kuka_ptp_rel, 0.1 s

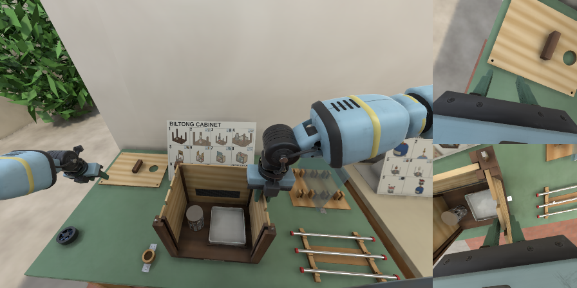R joints 132 37 -124 121 -83 64 86, 400 -171 231, 1 -1 -100, -16 -99 0, 22. L joints 99 43 -117 49 -74 39 5, 650 473 85, 38 0 -92, 1 -100 0, 50. Torso joints 471. Base. Head -6 40. Camera 155 -8 660, 76 -7 -64, -10 -100 0

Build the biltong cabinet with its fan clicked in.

R: PTP_REL {A1 1.12, A2 0.34, A3 0.97, A4 0.10, A5 1.55, A6 1.23, A7 -0.52}
L: PTP_REL {A1 -0.05, A2 -0.05, A3 0.04, A4 -0.12, A5 0.06, A6 0.03, A7 -0.08}
